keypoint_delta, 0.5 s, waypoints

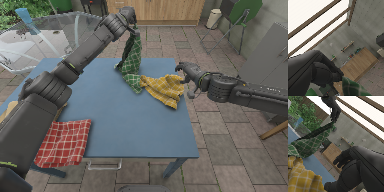R 159 375 432, -22 82 53, -30 -58 76, 44, tips 12 11 105, 18 67 106, 3 68 105, -10 68 102, -23 69 92. L -49 233 651, 18 67 72, -16 74 -65, 0, tips 13 -38 105, 20 -41 105, 4 -39 106, -11 -38 102, -23 -39 92. Base. Head 0 50. Camera 1343, 0 77 64, 100 0 0

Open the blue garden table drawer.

R499499500503503494501499502t500500500i500500500m500500500r500500500l500500500 L499499499t502485493i497509496m500505498 B437519500 E499500
